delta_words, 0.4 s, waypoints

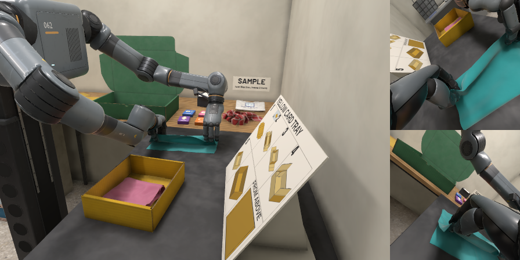R -153 401 983, 8 92 39, 18 -39 90, 0, tips 17 38 125, 24 51 125, 6 50 126, -13 47 121. L 61 402 974, 4 99 16, 18 -16 97, 0, tips 17 -42 122, 24 -57 124, 6 -55 123, -13 -52 121. Base. Camera 444, 0 35 93, 100 -1 0

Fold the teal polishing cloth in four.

R left 1 down 2 tipnear 1t502523491i499487494m500492496r500500500 L right 0t502487495i499510497m500502499r500499500 B500500500
